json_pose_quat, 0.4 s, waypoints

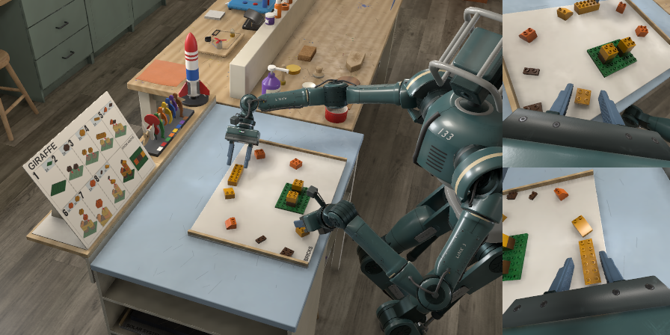R 662 -253 61, 24 64 -73, 94 -35 0, 48. L 481 49 66, 31 -65 -70, -90 -43 0, 48. Base. Camera 785 1240 1221, -9 -78 -62, -99 10 2
{"right": {"position": [0.662, -0.253, 0.061], "rotation": [0.209, -0.762, -0.533, -0.303], "gripper": 0.048}, "left": {"position": [0.481, 0.049, 0.066], "rotation": [0.208, 0.778, -0.493, 0.329], "gripper": 0.048}, "base": [0.000, 0.000, 0.000]}

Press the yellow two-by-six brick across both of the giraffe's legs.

{"right": {"position": [0.665, -0.254, 0.059], "rotation": [0.206, -0.763, -0.533, -0.301]}}
